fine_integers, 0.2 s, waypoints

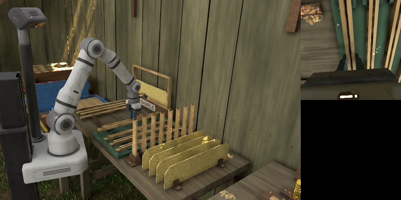R 492 179 66, 0 1 -100, 28 -96 -1, 24. Base. Camera 65 -1247 748, 33 88 -34, 94 -34 3
49184,17949,6564,-31043,-4421,-47,2433,0,0,0

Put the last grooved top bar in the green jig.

49243,17820,5941,-31055,-4420,-46,33,1,0,1
